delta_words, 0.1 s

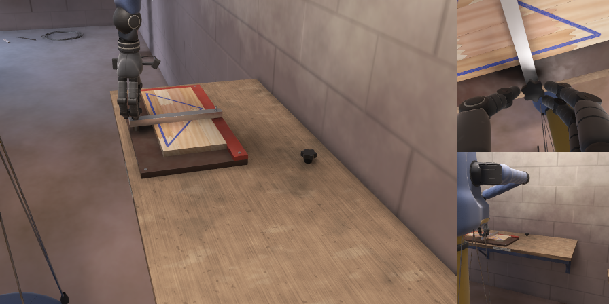R -272 568 1306, -1 100 -1, -4 -1 -100, 43, tips 0 -36 176, 15 31 178, -15 29 177. Base. Camera 1475, 1 48 88, 100 -2 0

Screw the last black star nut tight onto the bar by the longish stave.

R right 0 open 14t500495500i500508500m500511500 B500500500
